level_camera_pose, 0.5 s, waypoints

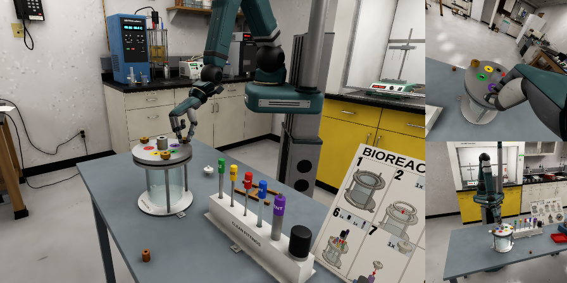R -90 273 756, 7 95 -32, -94 -5 -34, 1, tips 27 35 122, 16 57 127, 7 45 63. Base. Camera 478, 0 35 94, 100 -1 0
R478568439507595468406495466001t500500500i500500500m500500500 B500500500

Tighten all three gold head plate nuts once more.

R478568440507595469406496466033t484473501i499521498m500500502
